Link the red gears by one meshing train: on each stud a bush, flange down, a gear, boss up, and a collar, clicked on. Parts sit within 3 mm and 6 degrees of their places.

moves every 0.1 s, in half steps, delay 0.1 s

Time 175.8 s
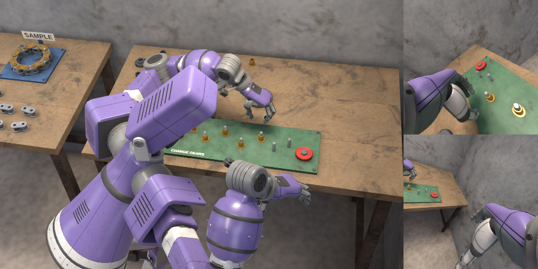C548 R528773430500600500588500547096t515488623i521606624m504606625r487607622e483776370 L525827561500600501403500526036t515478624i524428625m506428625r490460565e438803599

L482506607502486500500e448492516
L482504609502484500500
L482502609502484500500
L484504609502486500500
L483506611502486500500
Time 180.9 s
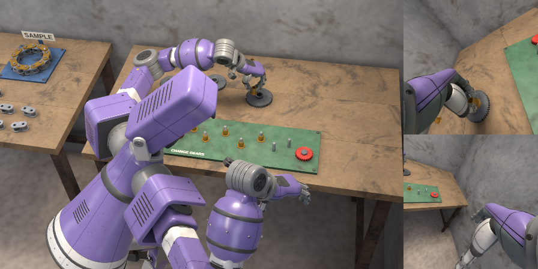C548 R528773430500600500588500547096t515488623i521606624m504606625r487607622e483776370 L524826591498600507404500473010t515466624i524442625m506441625r490457556e432801602

L524498390500496500500
L523500388
L525500385500498500500
L525500385500498500500
L525500387500496502500e576492451
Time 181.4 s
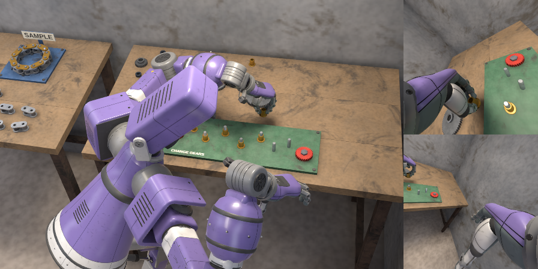C548 R528773430500600500588500547096t515488623i521606624m504606625r487607622e483775370 L531826563498600507404500470010t515466624i524442625m506441625r490457556e449800595

L524502392e576490442
L520504404500498500500e563494447
L515510428e545502459
L509510460498498498500e526502475
L505510483
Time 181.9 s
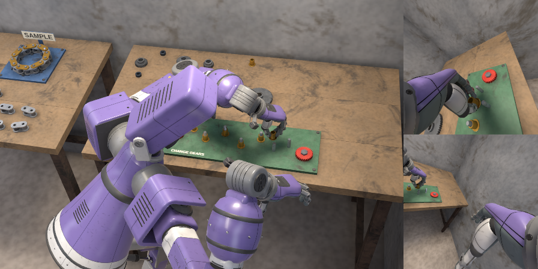C548 R528773430500600500588500547096t515488623i521606624m504606625r487607622e483776370 L536827538498600507405500468010t515466624i524442625m506441625r490457556e466799582

L502506498
hold
hold
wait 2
L498502500
L498506500
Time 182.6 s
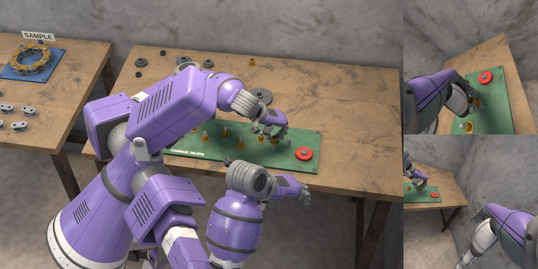C548 R528773430500600500588500547096t515488623i521606624m504606625r487607622e483776370 L537829535498600506405500468010t515466624i524442625m506441625r490457556e468800581

L500510502
L500510502
L500512502
L500512500
L500512500
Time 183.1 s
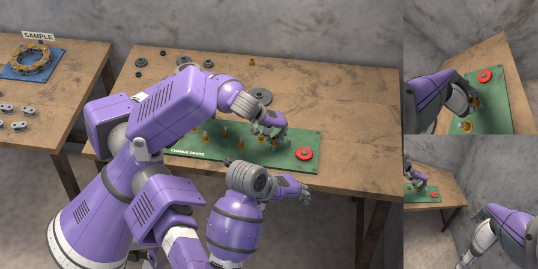C548 R528773430500600500588500547096t515488623i521606624m504606625r487607622e483776370 L537831536498600506405500468010t515466624i524442625m506441625r490457556e467801581

L500512500
L500512500
L500512500
L500512500
L500512500
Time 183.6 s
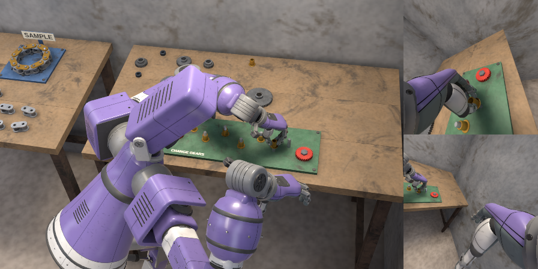C548 R528773430500600500588500547096t515488623i521606624m504606625r487607622e483776370 L537834536498600506405500468010t515466624i524442625m506441625r490457556e467803582

L500512500
L498512500
L498512500
L500512500
L500512500
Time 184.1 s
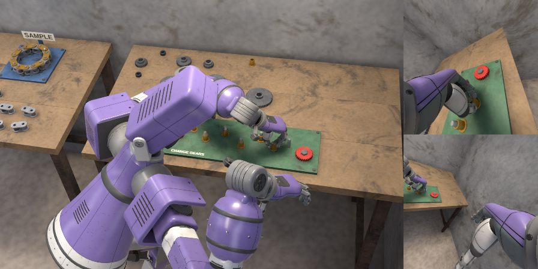C548 R528773430500600500588500547096t515488623i521606624m504606625r487607622e483776370 L537837536498600506405500468010t515466624i524441625m506441625r490457556e466805582

L500512500
L500512500
L500510498
hold
hold
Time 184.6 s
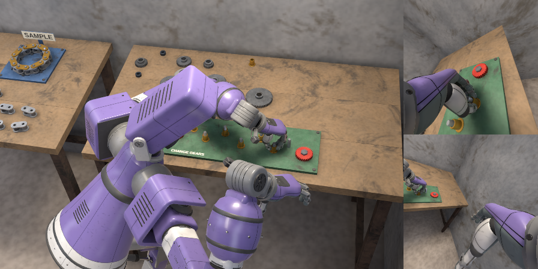C548 R528773430500600500588500547096t515488623i521606624m504606625r487607622e483776370 L537840536498600506405500468010t515466624i524441625m506441625r490457556e466806582

Lt502485495i498508498m500507497
L500502500500502502500t501493498i499503499m500503499
Lt500501500i500499500m500499500
L500500500t500501500
L500490500t500502500i500499500m500498500
L500478500500498500500t500502500i500498500m500498500
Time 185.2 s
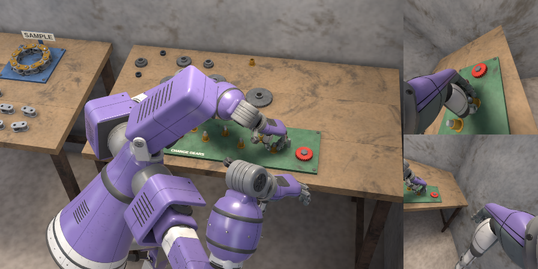C548 R528773430500600500588500547096t515488623i521606624m504606625r487607622e483776370 L537840535497600506405500468013t515468624i524440625m506439625r490457556e466806582

L500458500t500504500i500495500m500496500
L499446504t500510500i500489500m500490500r500502505e506466499
L498450521500498500500r500503506e492468512
L498462541r500502507
L494476574500494498500r500500505
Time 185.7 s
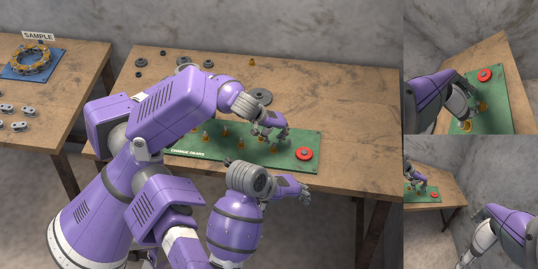C548 R528773430500600500588500547096t515488623i521606624m504606625r487607622e483776370 L537830537497600506405500467031t514476624i524430625m507430625r490459560e467801582

L493488601500494498500r500500504
L491498614498492498500i499500500
L491502620498492500500e437498545
L490504616498494500500
L490504618498492498500
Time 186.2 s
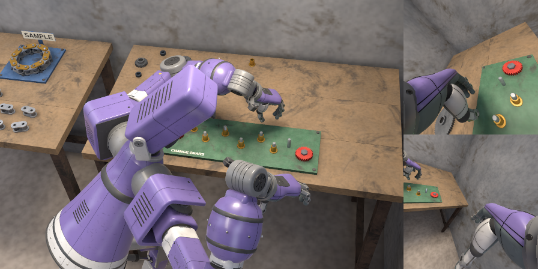C548 R528773430500600500588500547096t515488623i521606624m504606625r487607622e484776370 L534827561498600505407500462036t514479624i524428625m507428625r490460566e454800592

L490504616498492498500
L490506618500492500500
L492504616500494500500
L492504618500492498500e464496515
L492504616498492498500e470494512
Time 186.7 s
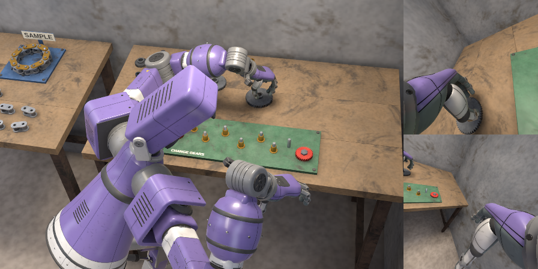C548 R528773430500600500588500547096t515488623i521606624m504606625r487607622e483776370 L532828591498600503410499456036t514479624i523428625m507428625r490460566e441801599

L492502616500492498500e479494508
L490504616500492498500e487498505
L490504616500492498500e492498502
L490504618500492498500e506494499
L492504618500492498500e517492495
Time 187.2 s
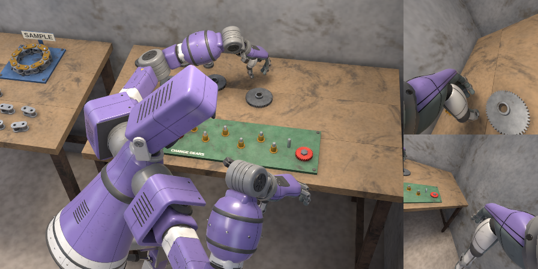C548 R528773430500600500588500547096t515488623i521606624m504606625r487607622e483776370 L529829621499600501413500450036t514479624i523428625m507428625r490460566e436800601

L493506613500492498500e531490490
L491512612500492498500e542488486
L493524591
L496530566500496500500
L499528535
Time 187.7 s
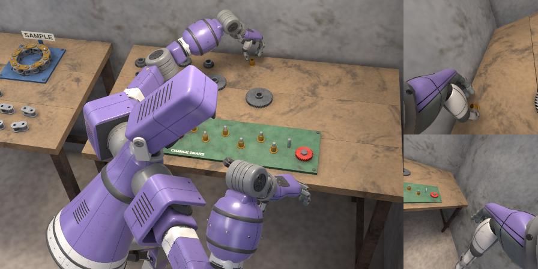C548 R528773430500600500588500547096t515488623i521606624m504606625r487607622e483776370 L526832649500600499416500445036t514479624i523428625m507428625r490460566e444797598

L502516510
L502508500502500500500
hold
L500500500
hold
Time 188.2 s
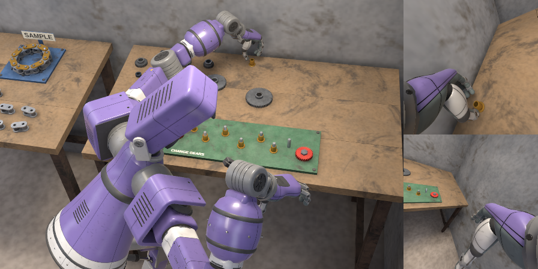C548 R528773430500600500588500547096t515488623i521606624m504606625r487607622e483776370 L526836654500600500417500444036t514479624i523428625m507428625r490460566e448798596

hold
L500520500t501495500i500506500m500505500
L498538500500498500500t501489500i500511500m500511500
L498536500t501489500i500512500m500511500
L500522500500500500500t500490500i500506500m500511500
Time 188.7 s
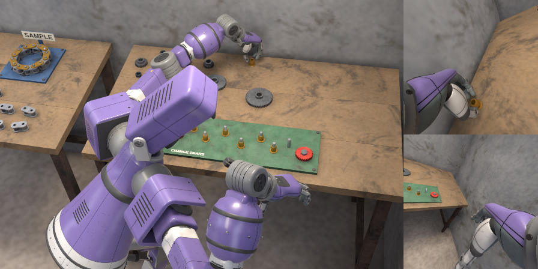C548 R528773430500600500588500547096t515488623i521606624m504606625r487607622e483776370 L526841654500600500417500444022t515472624i523435626m507435625r490460566e447800596

Lt500497500i500506500m500505500
Lt500500499i500502499m500500499
Lt501492497i499506498m499503498r500500498
Lt502484495i499507497m499506497r500500497
L500496500t501488496i499506498m500505498
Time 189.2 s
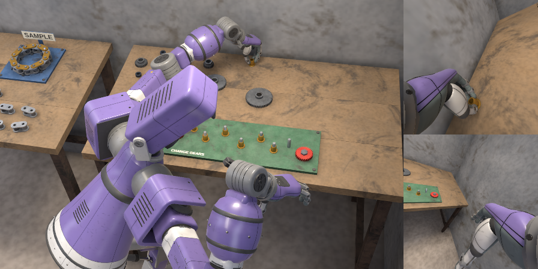C548 R528773430500600500588500547096t515488623i521606624m504606625r487607622e483776370 L526843654500600500417500444012t515468624i524441625m506441624r490460565e447801596

L500488500t501488497i499507498m500505498r500500497
L500474500t501489497r500500497
L500460498
L502446489r500500497
L505440475
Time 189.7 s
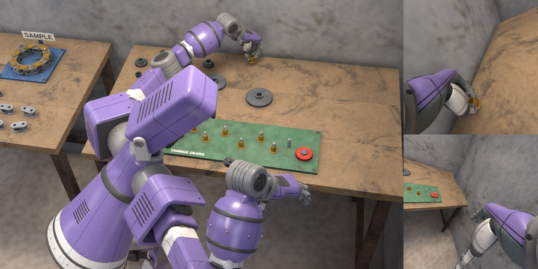C548 R528773430500600500588500547096t515488623i521606624m504606625r487607622e483776370 L526837653500600500417500444011t515467624i524441625m506441624r490460560e447799596

L513444440r500499497
L517458411e464496515
L522478390t501488496e470500514
L521490386t501486495i498508497m500506498r500499499
L523500386t502484494i498509496m500507497
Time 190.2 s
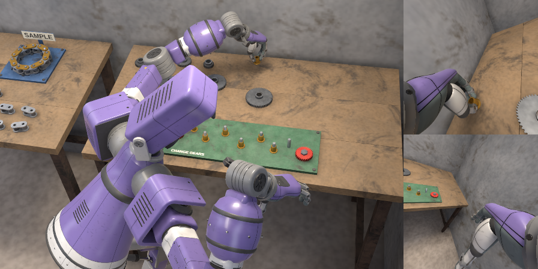C548 R528773430500600500588500547096t515488623i521606624m504606625r487607622e483776370 L531826631500600501417500444011t515467624i524441625m506441625r490459557e440797599

L522500384t502483494i498510496m500508497r500499499
L524500383r499499499
L524498383
L524500383e530500486
L521500388e535498483
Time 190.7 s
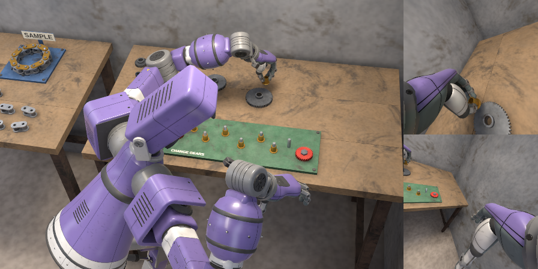C548 R528773430500600500588500547096t515488623i521606624m504606625r487607622e483776370 L536826605500600500417500444010t515467623i524441625m507441625r489457556e443799598

L523498386e539494480
L523500386
L523498388
L523500386
L523500386
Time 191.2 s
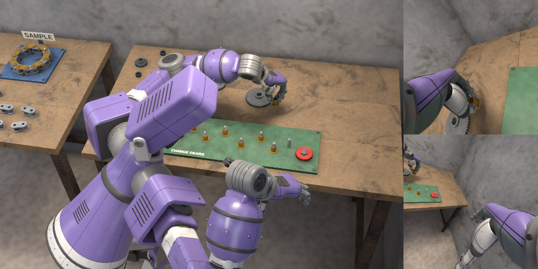C548 R528773430500600500588500547096t515488623i521606624m504606625r487607622e483776370 L542826576500600500417500444010t515467623i524441625m507441625r489457556e454798592

L523500386t502486496i498508498m499506497
L523500388t502484495i498509497m499507497e556492451
L522502390t502483494m499508496e556490444
L518506405i498510496e547496448
L515508428t502485495i499509497m500507497e535502459
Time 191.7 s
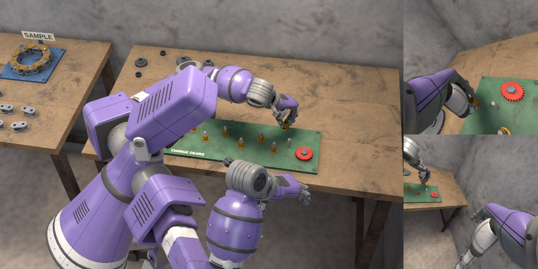C548 R528773430500600500588500547096t515488623i521606624m504606625r487607622e483776370 L549826545500600500417500444010t516467624i523441625m506441625r489457556e471798577

L508512458t501487496i499508497m500505498
L503510483t501489497i499507498
hold
hold
hold
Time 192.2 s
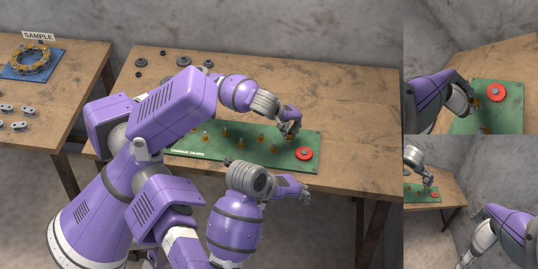C548 R528773430500600500588500547096t515488623i521606624m504606625r487607622e483776370 L550828539500600500417500444011t516467624i524441626m506441625r489457556e474798574

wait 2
L502502502
L502504502
L502508502
L502510502
L500512502
L500512500
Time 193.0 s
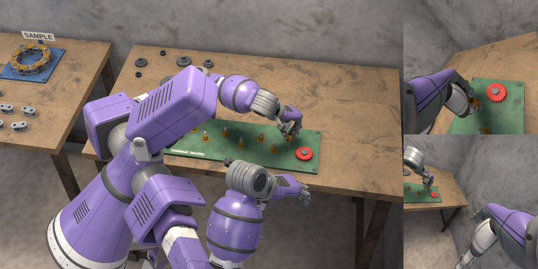C548 R528773430500600500588500547096t515488623i521606624m504606625r487607622e483776370 L550830539500600500417500444011t515467624i524441626m506441625r489457556e474799574

L500512500
L500512500
L500512500
L500512500
L500512500
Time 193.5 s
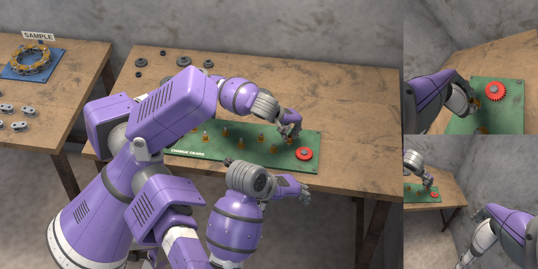C548 R528773430500600500588500547096t515488623i521606624m504606625r487607622e483776370 L550833540500600500417500444011t515467624i524441626m506441625r489457556e474801574

L500512500
L500512500
L500512500
L500512500
L500512500
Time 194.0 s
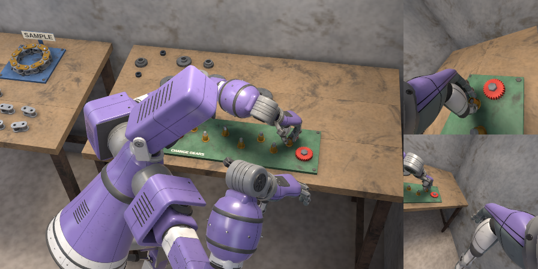C548 R528773430500600500588500547096t515488623i521606624m504606625r487607622e483776370 L550837539500600500417500444011t515467624i524441626m506441625r489457556e473803574

L500512500
L500512500
L498512500
L498510500
L500506500
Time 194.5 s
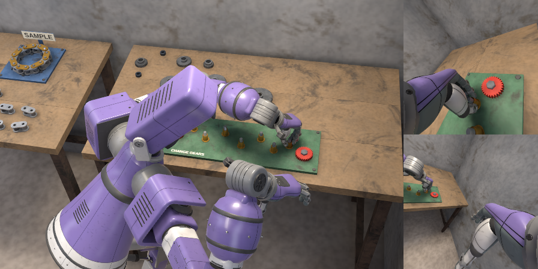C548 R528773430500600500588500547096t515488623i521606624m504606625r487607622e483776370 L550839539500600500417500444011t515467624i524441626m506441625r489457556e473805574

hold
hold
L500502500500502500500t500493498i499504499m500502499
Lt500499500i500501500m500501500
Lt500501500i500499500m500499500
L500500500t500502500i500499500m500499500
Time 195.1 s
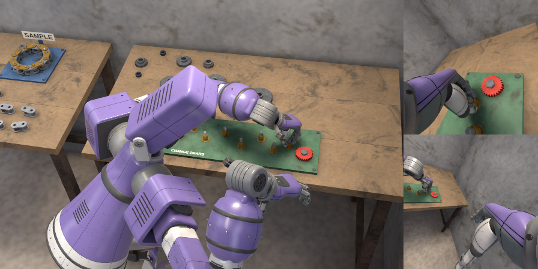C548 R528773430500600500588500547096t515488623i521606624m504606625r487607622e483776370 L550840540500600500417500444013t515469624i524440626m506441625r489457556e473805575

L500492500t500502500i500498500m500498500
L500478500t500502500i500497500m500497500
L500460500t500507500i500491500m500492500r500501503e504472499
L500446500t500509500i500489499m500489500r501502506
L500446500t500507500r501502508
L500456500
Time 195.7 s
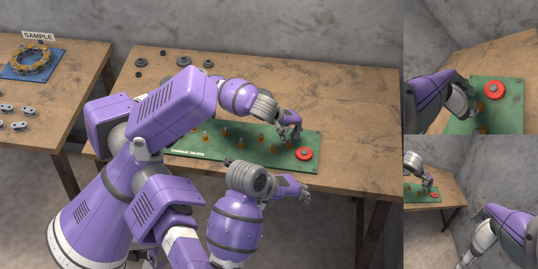C548 R528773430500600500588500547096t515488623i521606624m504606625r487607622e483776370 L550833540500600500417500444028t515475624i524432626m506433625r490459558e473801574

L500466500r500500504
L502474500
Lr500500502
L500496500
hold
